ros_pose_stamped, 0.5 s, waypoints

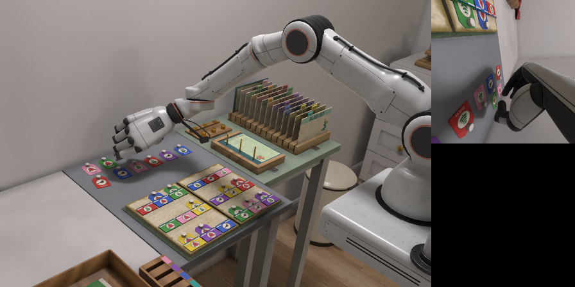R 839 242 43, 68 21 -70, -26 97 5, 4, tips 24 48 155, 25 85 157, 9 62 105, -14 57 94, -30 55 85. Base. Camera -253 1001 825, 60 -64 -48, -69 -72 9
pose: {position: {x: 0.8386, y: 0.2423, z: 0.0430}, orientation: {x: -0.111, y: 0.916, z: 0.071, w: 0.378}}
gripper: {position: 0.0043}
thumb: {thumb_x: 0.0244, thumb_y: 0.0480, thumb_z: 0.1550}
index: {index_x: 0.0251, index_y: 0.0854, index_z: 0.1570}
middle: {middle_x: 0.0089, middle_y: 0.0618, middle_z: 0.1048}
ring: {ring_x: -0.0140, ring_y: 0.0570, ring_z: 0.0940}
little: {little_x: -0.0302, little_y: 0.0555, little_z: 0.0846}
base: {forward: 0.0000, left: 0.0000, turn_left: 0.000}

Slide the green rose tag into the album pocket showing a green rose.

pose: {position: {x: 0.9006, y: 0.2751, z: 0.0152}, orientation: {x: -0.109, y: 0.916, z: 0.075, w: 0.379}}
gripper: {position: 0.0038}
thumb: {thumb_x: 0.0245, thumb_y: 0.0481, thumb_z: 0.1550}
index: {index_x: 0.0249, index_y: 0.0848, index_z: 0.1568}
middle: {middle_x: 0.0088, middle_y: 0.0621, middle_z: 0.1052}
ring: {ring_x: -0.0140, ring_y: 0.0570, ring_z: 0.0941}
little: {little_x: -0.0298, little_y: 0.0556, little_z: 0.0846}
base: {forward: -0.0001, left: 0.0000, turn_left: 0.000}
